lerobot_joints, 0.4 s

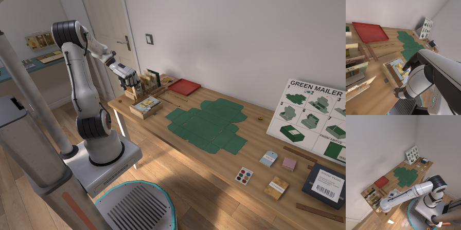R joints -51 17 104 -62 95 99, 459 290 158, 0 0 -100, 44 -90 0, 48, tips 21 17 177, 22 111 178, 9 62 106, -14 57 94, -31 56 85. Torso joints 477. Base. Camera -144 -701 749, 55 58 -60, 66 -74 -10
{"j1.pos": -51.3, "j2.pos": 16.6, "j3.pos": 104.1, "j4.pos": -62.2, "j5.pos": 94.7, "j6.pos": 99.3, "grip.pos": 35, "thumb_x.pos": 21.1, "thumb_y.pos": 17.2, "thumb_z.pos": 176.7, "index_x.pos": 21.5, "index_y.pos": 110.7, "index_z.pos": 178.1, "middle_x.pos": 9.2, "middle_y.pos": 61.8, "middle_z.pos": 105.6, "ring_x.pos": -14.4, "ring_y.pos": 57.0, "ring_z.pos": 94.0, "little_x.pos": -30.6, "little_y.pos": 55.8, "little_z.pos": 84.5, "t1.pos": 476.7, "forward.pos": 0.0, "left.pos": 0.0, "turn_left.pos": 0.0}

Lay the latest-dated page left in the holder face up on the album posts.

{"j1.pos": -52.4, "j2.pos": 15.0, "j3.pos": 104.7, "j4.pos": -63.6, "j5.pos": 85.5, "j6.pos": 91.1, "grip.pos": 18, "thumb_x.pos": 21.1, "thumb_y.pos": 33.2, "thumb_z.pos": 176.8, "index_x.pos": 21.6, "index_y.pos": 91.2, "index_z.pos": 178.1, "middle_x.pos": 9.1, "middle_y.pos": 61.8, "middle_z.pos": 105.7, "ring_x.pos": -14.4, "ring_y.pos": 57.0, "ring_z.pos": 94.1, "little_x.pos": -30.1, "little_y.pos": 55.4, "little_z.pos": 83.7, "t1.pos": 476.7, "forward.pos": 0.0, "left.pos": 0.0, "turn_left.pos": 0.0}
